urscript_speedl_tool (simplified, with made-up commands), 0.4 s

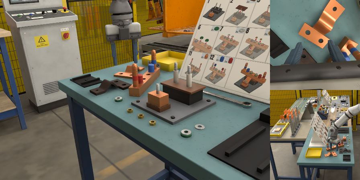R -46 211 821, 0 100 0, 99 0 15, 58. Base. Camera 1120, -2 36 93, 100 6 0

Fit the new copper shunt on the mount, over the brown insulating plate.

speedl(in_tool([0.068, 0.034, 0.021, -0.01, -0.01, 1.43]), a=5)
rq_move(121)
set_base([0.000, 0.000, 0.000])
